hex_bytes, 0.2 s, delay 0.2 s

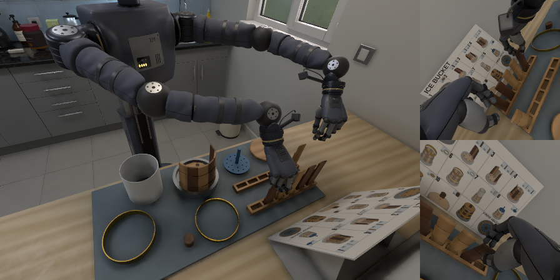R 236 502 370, 0 100 0, 44 0 -90, 16, tips 15 31 125, 24 62 126, 7 63 126, -10 40 66, -21 39 60. L 396 429 527, 0 100 0, 8 0 100, 18, tips 15 -30 125, 24 -64 126, 6 -63 125, -10 -40 66, -21 -39 59. Base. Camera 1530, 3 67 74, 100 -5 0

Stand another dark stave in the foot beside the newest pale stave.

800800800800800800FFF7FF83F8018017BC8028007BA801800800800800800800800800800800800800CEF800800800800800800800800800800800800800800800800800800
